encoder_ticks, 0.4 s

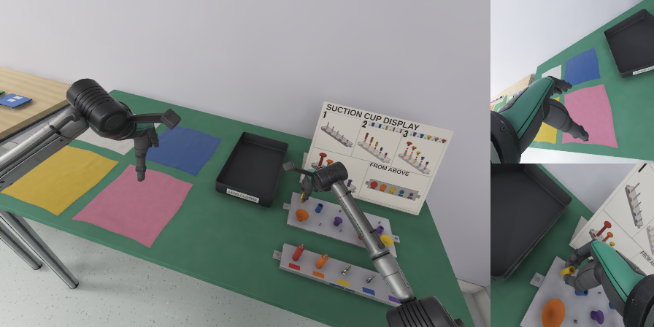R joints 62 27 -39 66 25 -73 39, 696 -268 40, 0 1 -100, 95 -32 0, 13, tips 15 30 124, 24 57 126, 6 58 125, -10 40 66, -21 39 60. L joints 91 43 -64 90 59 -84 42, 623 192 228, 0 0 -100, -100 -1 0, 96, tips 15 12 123, 21 -106 124, 4 -106 125, -13 -107 122, -28 -104 102. Torso joints 242. Base. Camera 191 21 619, 74 -11 -67, -4 -99 11
2749,2358,1606,2803,2329,1217,2494,13,15,30,124,24,57,126,6,58,125,-10,40,66,-21,39,60,3078,2537,1321,3069,2720,1095,2521,96,15,12,123,21,-106,124,4,-106,125,-13,-107,122,-28,-104,102,242,0,0,2048

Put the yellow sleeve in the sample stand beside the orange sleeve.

2749,2358,1606,2803,2329,1217,2495,0,18,56,115,22,46,120,6,47,120,-10,40,61,-20,40,55,3078,2537,1322,3069,2720,1095,2521,96,15,12,123,21,-106,124,4,-106,125,-13,-107,122,-28,-104,102,242,0,0,2048
